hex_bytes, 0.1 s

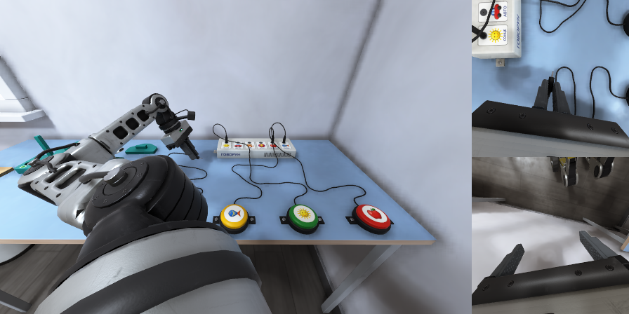R 409 130 -242, 0 100 0, -44 0 90, 110. L -162 320 509, 44 90 3, -22 14 -97, 11. Base. Head 64 33. Camera 393, 0 54 84, 100 0 0

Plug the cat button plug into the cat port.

8008008008008008000008937AA7D78287708BEFFF800800800800800
